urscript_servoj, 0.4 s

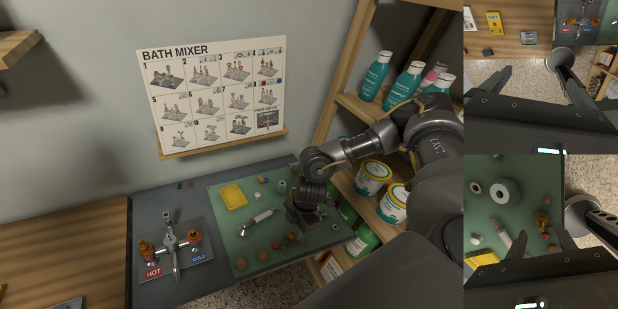R joints 81 60 -123 119 -54 -23 58, 346 -390 89, 0 1 -100, -100 8 0, 56. L joints 152 37 -122 123 -71 44 147, 400 271 531, 0 0 -100, -39 -92 0, 110. Torso joints 933. Base. Head -27 43. Camera 124 -38 770, 65 -33 -69, -46 -89 0
servoj([1.4132, 1.0480, -2.1512, 2.0830, -0.9496, -0.3967, 1.0065]) # right
rq_move(125) # right
servoj([2.6478, 0.6415, -2.1349, 2.1547, -1.2444, 0.7685, 2.5656]) # left
rq_move(0) # left
set_torso([0.933])
set_base([0.000, 0.000, 0.0000])
set_head([-0.4757, 0.7575])

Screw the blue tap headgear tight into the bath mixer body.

servoj([1.2780, 0.9991, -2.1467, 1.9534, -0.8260, -0.4251, 0.9111]) # right
servoj([2.6485, 0.6430, -2.1352, 2.1558, -1.2446, 0.7682, 2.5653]) # left
set_base([0.000, 0.000, 0.0005])
set_head([-0.4736, 0.7579])
